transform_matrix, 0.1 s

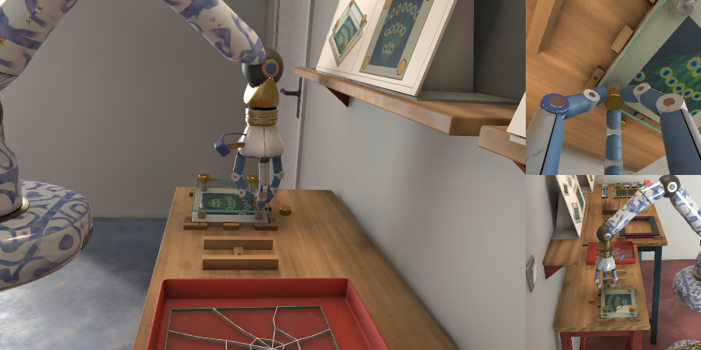R 547 72 55, 3 2 -100, -9 100 2, 18, tips 0 -16 146, 15 8 146, -16 10 146. Base. Camera 462 -717 342, 11 95 -29, 99 -10 6
matrix: -0.996 -0.086 0.029 0.547 -0.086 0.996 0.018 0.072 -0.031 0.016 -0.999 0.055; gripper: 0.018; thumb: 0.000 -0.016 0.146; index: 0.015 0.008 0.146; middle: -0.016 0.010 0.146
base: 0.000 0.000 0.000

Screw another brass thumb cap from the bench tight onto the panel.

matrix: -0.908 0.419 0.022 0.547 0.419 0.908 0.003 0.073 -0.018 0.012 -1.000 0.054; gripper: 0.003; thumb: 0.000 0.000 0.138; index: -0.004 -0.002 0.134; middle: 0.003 -0.003 0.135
